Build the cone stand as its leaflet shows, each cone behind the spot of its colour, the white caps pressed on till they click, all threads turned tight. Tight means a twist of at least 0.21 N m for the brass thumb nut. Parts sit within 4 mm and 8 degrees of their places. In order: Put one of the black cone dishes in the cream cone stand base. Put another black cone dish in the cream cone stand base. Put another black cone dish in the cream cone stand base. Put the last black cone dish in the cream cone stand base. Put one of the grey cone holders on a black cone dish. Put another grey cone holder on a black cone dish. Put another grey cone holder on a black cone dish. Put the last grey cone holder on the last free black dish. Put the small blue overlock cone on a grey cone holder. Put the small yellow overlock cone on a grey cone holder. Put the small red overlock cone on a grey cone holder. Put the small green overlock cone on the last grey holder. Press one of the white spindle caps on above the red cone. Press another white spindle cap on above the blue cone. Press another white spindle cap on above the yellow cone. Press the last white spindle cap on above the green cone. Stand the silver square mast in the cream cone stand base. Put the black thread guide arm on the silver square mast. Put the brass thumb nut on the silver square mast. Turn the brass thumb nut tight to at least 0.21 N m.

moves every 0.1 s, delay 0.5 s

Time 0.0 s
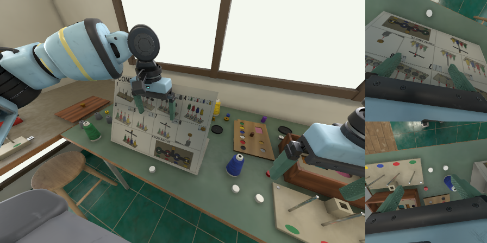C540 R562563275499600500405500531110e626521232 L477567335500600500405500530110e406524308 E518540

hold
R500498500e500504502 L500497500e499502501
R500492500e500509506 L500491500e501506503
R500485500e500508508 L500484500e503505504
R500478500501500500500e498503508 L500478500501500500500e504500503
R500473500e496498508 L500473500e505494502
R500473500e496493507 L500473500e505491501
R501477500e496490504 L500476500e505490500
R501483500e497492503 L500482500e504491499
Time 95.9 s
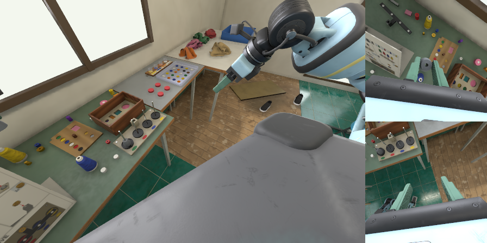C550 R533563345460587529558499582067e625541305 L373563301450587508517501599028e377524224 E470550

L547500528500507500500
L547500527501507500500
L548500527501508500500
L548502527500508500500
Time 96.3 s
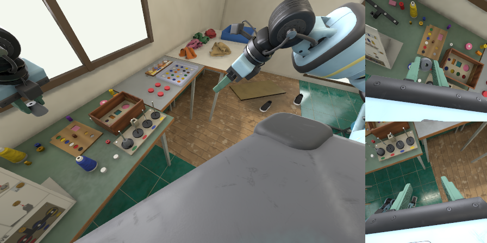C550 R533563345460587529558499582067e625541305 L393563316452587514528500596028e387523239 E470550

L546506527500507500500
L540519524500506500500e533507520
L532532519500505500500
L519544511
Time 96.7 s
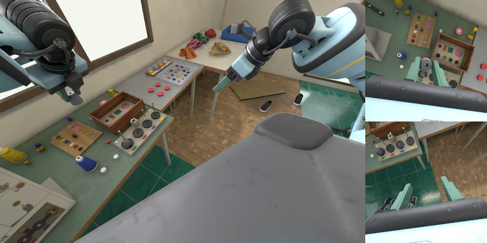C550 R533563345460587529558499582067e625541305 L414563329453587519538500593028e400522252 E470550

L507551505
L501553502
L500551500
L500541500
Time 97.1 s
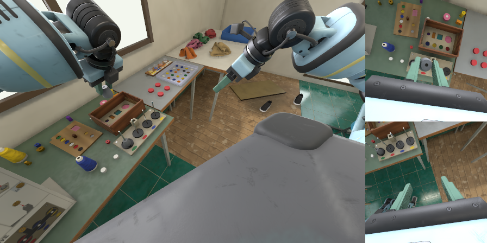C550 R533563345460587529558499582067e625541305 L433567340456587523547501588028e415524263 E470550

L500528500
L500513500
L500504500
hold
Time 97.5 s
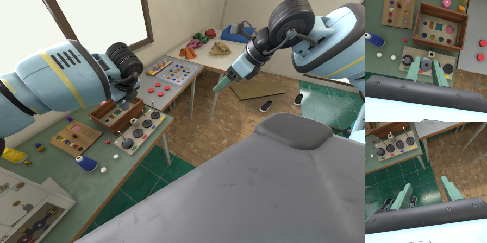C550 R533563345460587529558499582067e625541305 L439588343456587524549501587028e419535266 E470550

hold
L500505499
L500509499
L500510500
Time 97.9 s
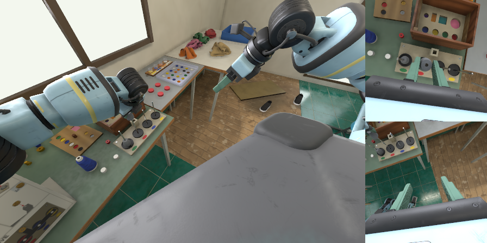C550 R533563345460587529558499582067e625541305 L439601343456587524549500587028e419542267 E470550

L500507501
L500507500
L500509500
L499519500
L499529500
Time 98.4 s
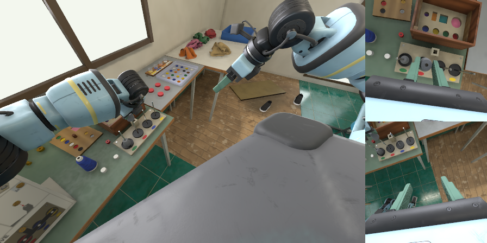C550 R533563345460587529558499582067e625541305 L439603343456587524549501587028e419543267 E470550

L500539500
L500544500
L500540500
L500531500
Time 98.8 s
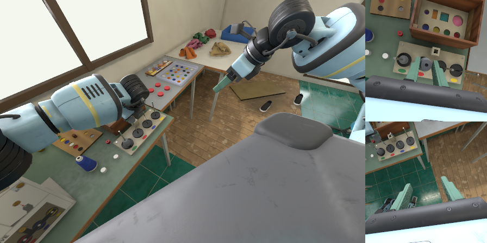C550 R533563345460587529558499582067e625541305 L439607343456587525549500587028e419545267 E470550

L500521500
L500512500
L500505500
hold
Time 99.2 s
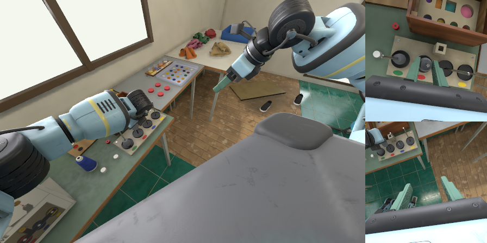C550 R533563345460587529558499582067e625541305 L439622343456587524549501587027e422554267 E470550

hold
L500502500500500499515
hold
hold
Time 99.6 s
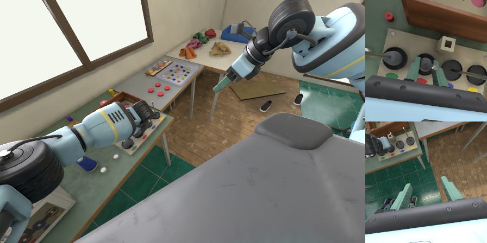C550 R533563345460587529558499582067e625541305 L439632343456587524549501587027e425560267 E470550

hold
L500493500
L500481500
L500467500
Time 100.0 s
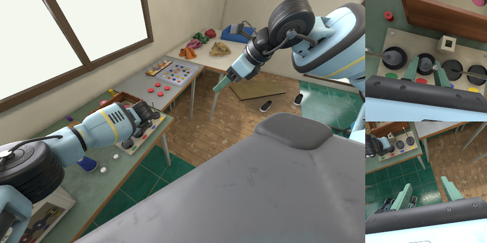C550 R533563345460587529558499582067e625541305 L439633343457587524549500587041e424560267 E470550

L500455500
L500448500
L500446499e493466499
L500446499
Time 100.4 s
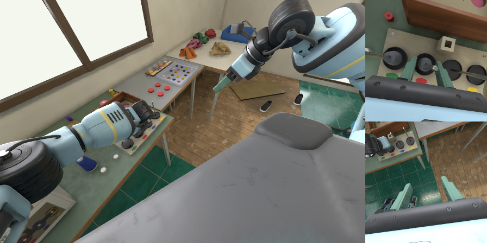C550 R533563345460587529558499582067e625541305 L439631343457587524549500587042e424560267 E470550

L497446499
L488452495500500500510
L474459490
L461472485
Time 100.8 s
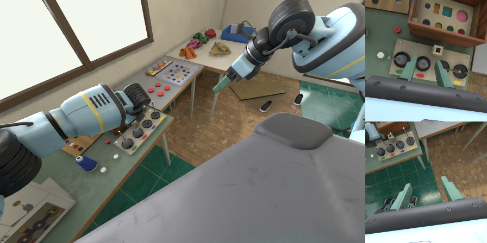C550 R533563345460587529558499582067e625541305 L439611343457587525549500587042e420550267 E470550

L453486482
L450496481
L449498482
L449499482
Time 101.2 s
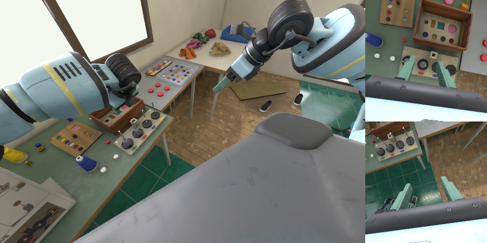C550 R533564345460587529558500582067e625541305 L435589342457587525549500587052e416536265 E470550

L449499481
L449499480
L450499479e474498468
L451499477
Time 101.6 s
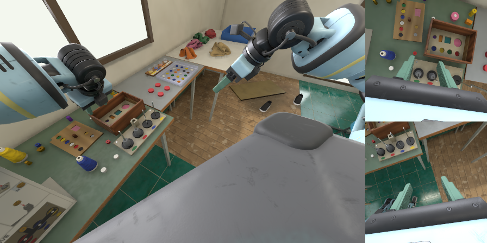C550 R533564345460587529558500582067e625541305 L414583334457587525549500587052e401532255 E470550

L452498475
L453498473
L455499470
L456499469
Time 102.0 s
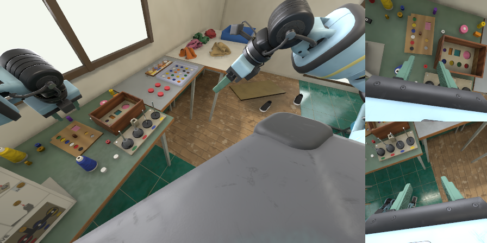C550 R533564345460587529558499582067e625541305 L392583325457587525549500587052e387532242 E470550

L457498468e486500462
L457499467e488500460
L457499466e490503461
L459500464500500500500e492504463
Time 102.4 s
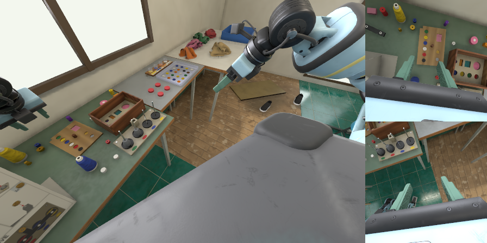C550 R533563345460587529558499582067e625541305 L371582314457587525549500587052e377532227 E470550

L461499463e494503463
L463498461
L465498459
L467498457
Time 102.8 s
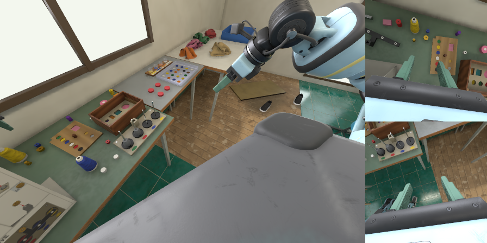C550 R533563345460587529558500582067e625541305 L352581299457587525549500587052e371533211 E470550

L470499456
L471499455
L472499453
L473499453
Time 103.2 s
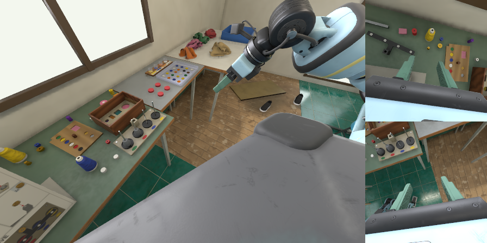C550 R533563345460587529558500582067e625541305 L335580282457587525550500587052e368535194 E470550

L474499452
L476499451
L480499450
L482499449
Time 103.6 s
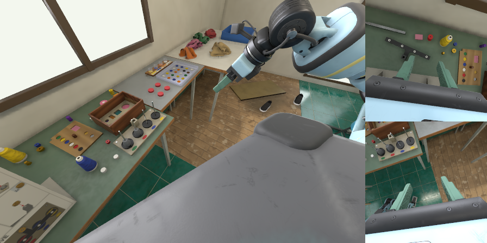C550 R533563345460587529558499582067e625541305 L322580263457587525550500587052e369538177 E470550

L484499448
L487499448500501500500
L489499447
L490499447e516509473
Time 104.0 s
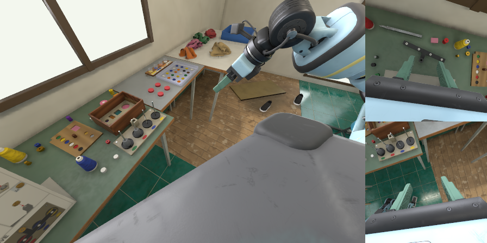C550 R533563345460587529558499582067e625541305 L311579241457587525550500587052e372540163 E470550

L490499447e515511476
L490500448
L489499449
L491501457500499500500
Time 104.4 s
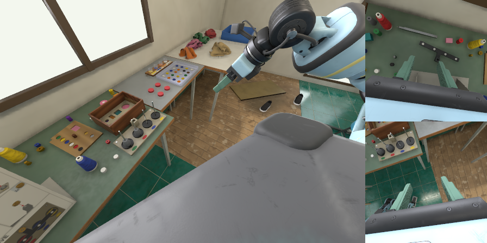C550 R533563345460587529558499582067e625541305 L305578218457587525550500586052e378543149 E470550

L494500470
L497501483500500501500
hold
hold
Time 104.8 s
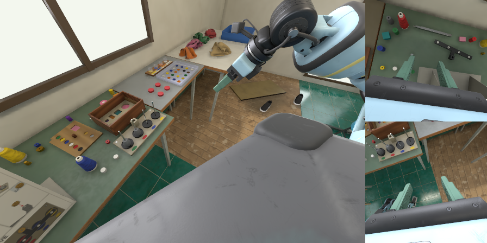C550 R533563345460587529558499582067e625541305 L301578195457587525550500586052e385546138 E470550

hold
hold
B500501500
B502505500
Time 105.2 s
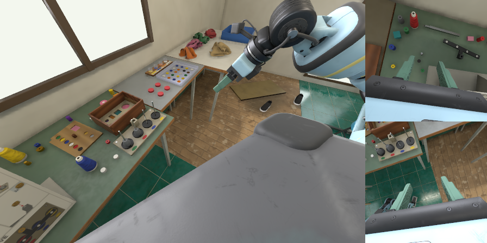C550 R533563345460587529558499582067e625541305 L298578183457587525550500587052e389547134 E470550

B503510500
B505515500
B507520500
B508524500
B509527500
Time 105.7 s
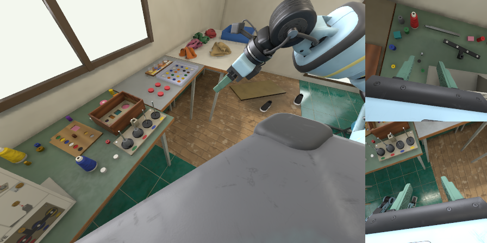C550 R533563345460587529558499582067e625541305 L298578183456586525550500587052e389547134 E470550

B510531500
B511533501
B511535501
B512536500
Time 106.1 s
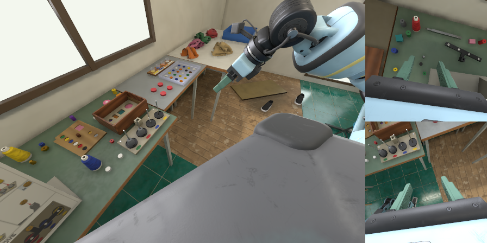C550 R533563345460587529557500582067e625541305 L298578183456586525550500587052e389547134 E470550

B512537500
B512536500
B511535500
B511533500
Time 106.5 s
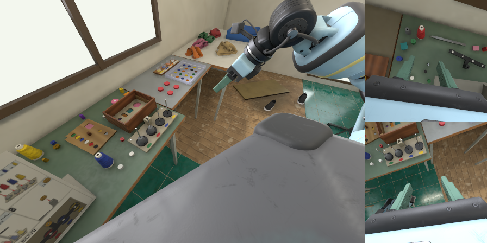C550 R533563345460587529557499582067e625541305 L298578183456586525550500587052e389547134 E470550

B510530500
B509527500
L501499500 B507523500
B506519501
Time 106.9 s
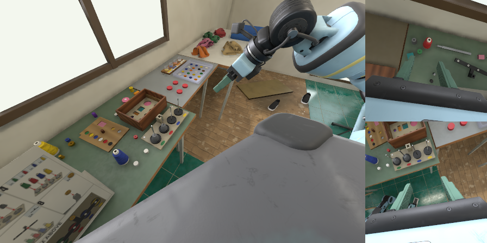C550 R533563345460587529558499582067e625541305 L299578183457587525550500587052e389547134 E470550

B505515501
B503510500
B501505499
hold
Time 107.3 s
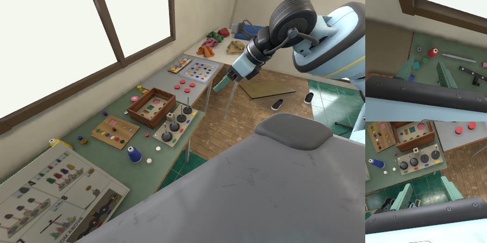C550 R533563345460587529558499582067e625541305 L299578183457587525550500587052e389547134 E470550

hold
hold
hold
hold
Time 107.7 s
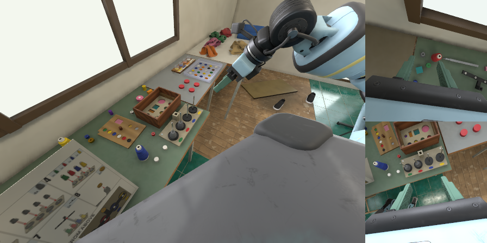C550 R533563345460587529558499582067e626541305 L299578183457587525550500587052e389547134 E470550

hold
hold
L498509502
L495520503
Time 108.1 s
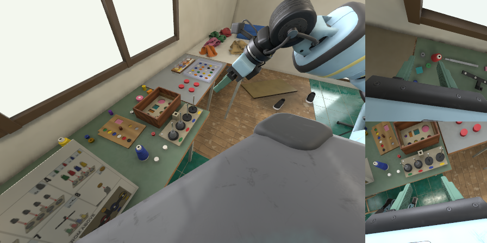C550 R533563345460587529558499582067e625541305 L298578183456586525550500587052e389547134 E470550

L492531505
L490538507
L489543508
L489544508
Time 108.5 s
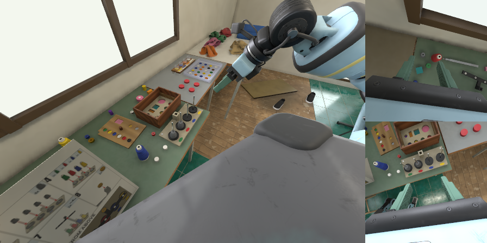C550 R533563345460587529558499582067e625541305 L298578183456586525550500587052e389547134 E470550

L489544507e489501513
L489544507e488502518
L490543507
L490539506
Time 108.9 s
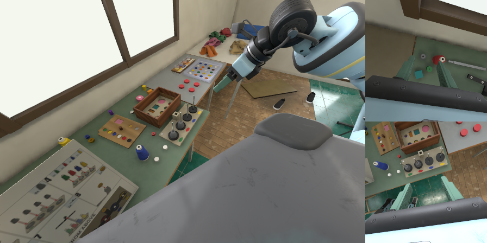C550 R533563345460587529558499582067e625541305 L295593186457587525550500586052e387547136 E470550

L494531503500499500500
L497521502
L499510500
L500503500
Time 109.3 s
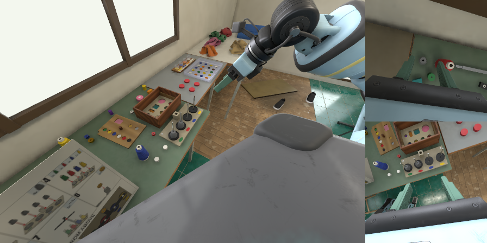C550 R534562344460587529558499582067e625540305 L290611188457587525550500586052e383546142 E470550

hold
hold
L500511500
L500522500
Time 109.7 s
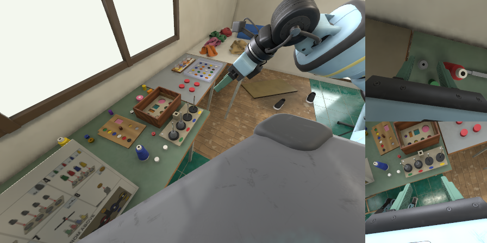C550 R534562344460587529558499582067e625540305 L288624190457587525550500587052e378546149 E470550

L499525499
L499523498500500500460
L500515499500500500460
L501506500500500500460
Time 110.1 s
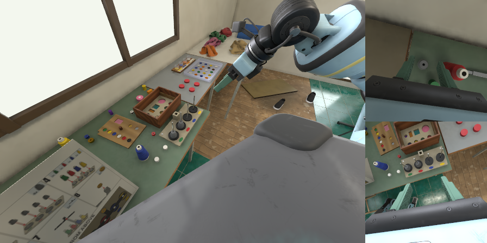C550 R534562344460587529558499582067e625540305 L288624190456586525550500587052e378546149 E470550

L500501500500500500463
hold
hold
hold
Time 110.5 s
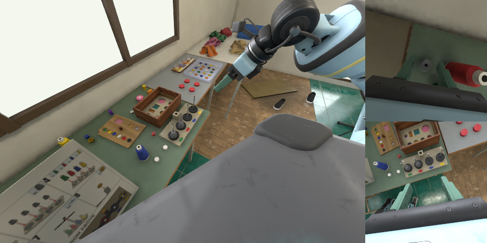C550 R534562344460587529558499582067e625540305 L288635189457587525550500587044e375548155 E470550

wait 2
L500488500
L501475500
L501460500
L501450500
L500446500
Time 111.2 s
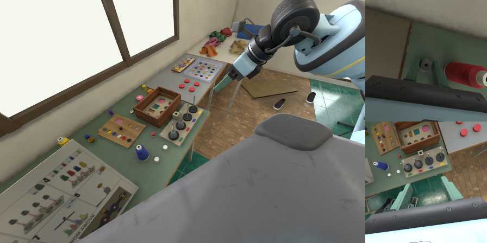C550 R534562344460587529558499582067e625540305 L288635189457587525550500587028e375548156 E470550

L500446500500501500500
L500446500
L500446500
L500446500
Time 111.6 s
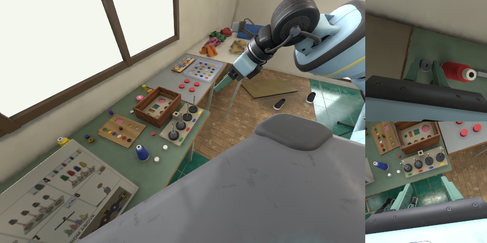C550 R534562344460587529558499582067e625540305 L288625189457587525550500587028e378546150 E470550

L500445500
L502446502
L506449506
L517458516
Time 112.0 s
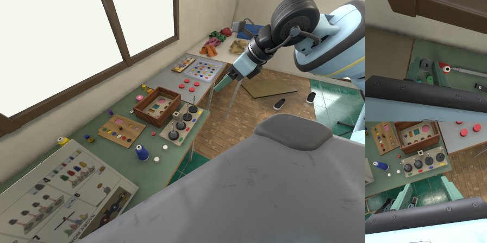C550 R534562344460587529558499582067e625540305 L288601189457586525550500586028e382544143 E470550

L527469526
L535483533
L539494536e502503495
L539500537e500504497
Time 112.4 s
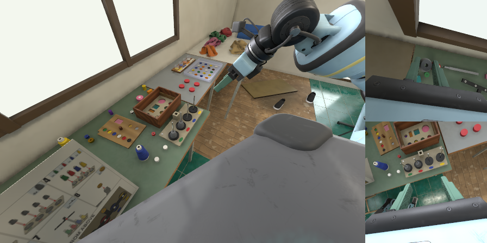C550 R534562344460587529558499582067e625540305 L289577189457587525550500587028e381542143 E470550

L539501538e499501501
L540502538e497499504
L541503538
L540500538
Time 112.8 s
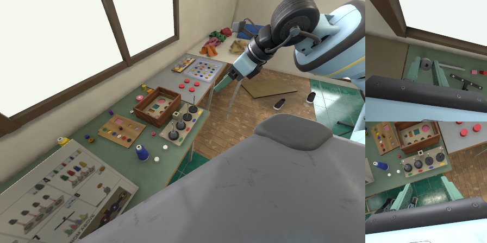C550 R534562344460587529558499582067e625540305 L299563200456586525550500587028e382541143 E470550

L540500537
L540501538
L539500537499500499500
L539500537
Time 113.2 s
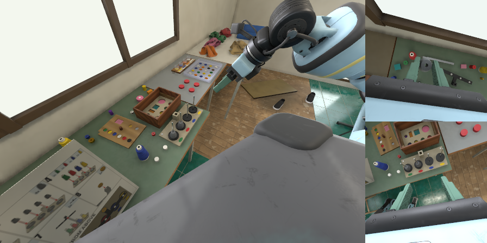C550 R533563345460587529558499582067e625541305 L316564216456586525550500587028e382543143 E470550

L540500537
L540500537
L539500537e487489536
L539500538e490489541
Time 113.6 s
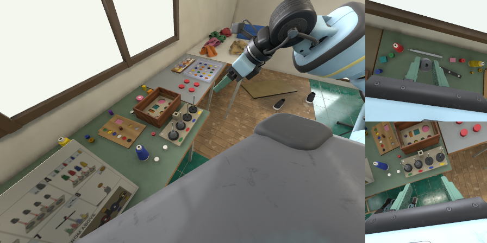C550 R533563345460587529558499582067e625541305 L334564233456586525550500587028e378541149 E470550

L539499537e491491543
L540501537e493491545
L540501537
L539499537
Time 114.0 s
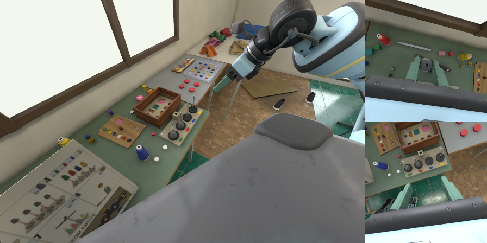C550 R533563345460587529558499582067e625541305 L351564249456587525550500587028e372539162 E470550

L539500537
L539500537
L539500537e512489552
L540500537
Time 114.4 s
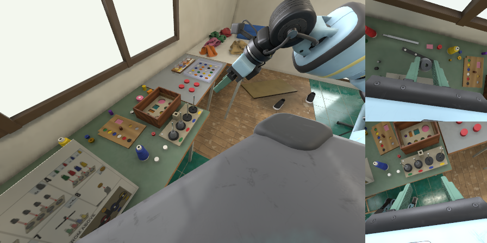C550 R533563345460587529558499582067e625541305 L368564266457587525550500587028e369534181 E470550

L540499537e520485549
L540500537e524483547
L539499538e527487546
L539500537e529492544
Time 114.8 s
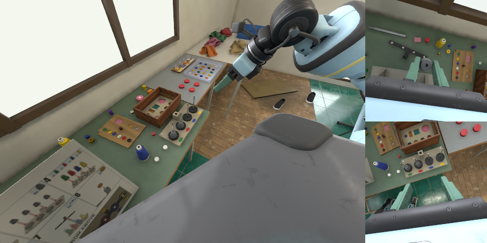C550 R534562345460587529558499582067e625541305 L386563282457587525550500587028e370530204 E470550

L540500537e534486541
L540500537e537484538
L539499538
L539501537
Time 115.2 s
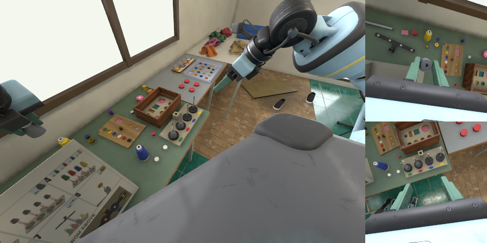C550 R533563345460587529558499582067e625541305 L403564299457587525550500587028e378524226 E470550

L539498537
L540500538
L539503537
L536513534
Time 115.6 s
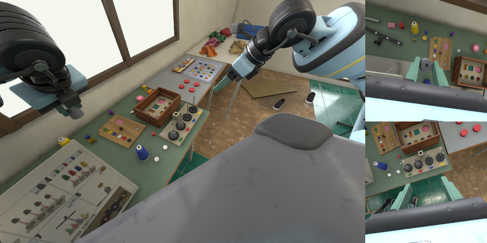C550 R533563345460587529558499582067e625541305 L420564315456587525550500587028e393519244 E470550

L531525530
L520539520
L508549510
L501553504
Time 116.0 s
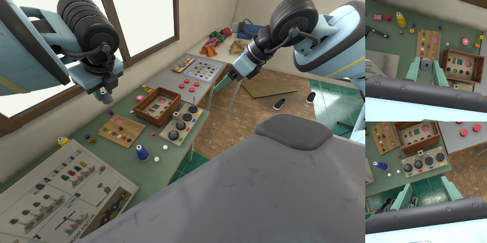C550 R534562345460587529558499582067e625541305 L438564332457587525550500587028e412519259 E470550

L499552501
L500541500
L500528500
L500514500
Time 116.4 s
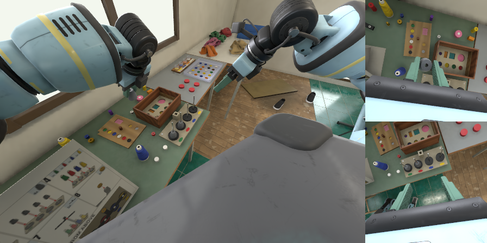C550 R533562345460587529558499582067e625541305 L451574344457587525550500587028e429526268 E470550

hold
hold
hold
B500497500
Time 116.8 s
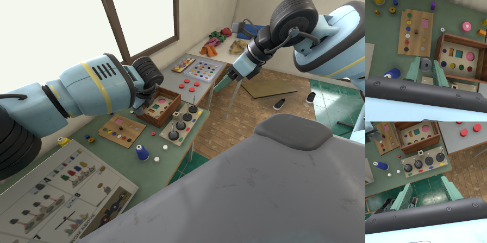C550 R534562345460587529558499582067e625541305 L452595345457587525550500587028e429537270 E470550

L500500500500499500500 B500493500
B499488500
B498483500
B498479500
B499475499
